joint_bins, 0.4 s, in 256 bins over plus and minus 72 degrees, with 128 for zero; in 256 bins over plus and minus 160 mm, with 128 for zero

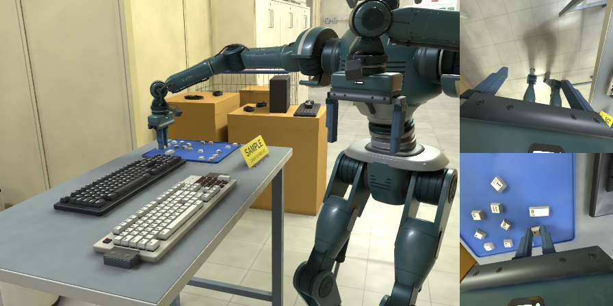R joints 62 91 -87 58 -76 70 -148, 283 -719 28, 0 0 -100, 92 39 0, 17. L joints 101 38 -88 92 -81 98 -125, 489 170 228, 0 0 -100, 0 -100 0, 110. Torso joints 388. Base. Camera 1171 509 419, -68 -68 -28, -70 72 -3

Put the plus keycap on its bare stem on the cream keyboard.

129 135 135 158 117 132 200 32 128 128 128 128 128 128 128 255 128 128 128 128
